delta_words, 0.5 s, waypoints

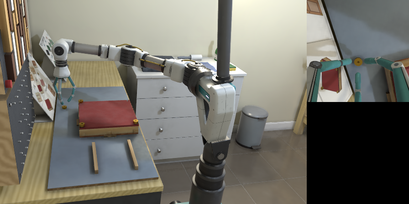R -442 723 1472, 0 100 0, 85 0 -52, 37, tips 0 -25 199, 22 12 199, -22 13 200. Base. Camera 784, 3 43 90, 100 -7 0

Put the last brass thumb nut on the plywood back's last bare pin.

R right 1 down 36 near 1 open 1t500500500i499500500m501499500
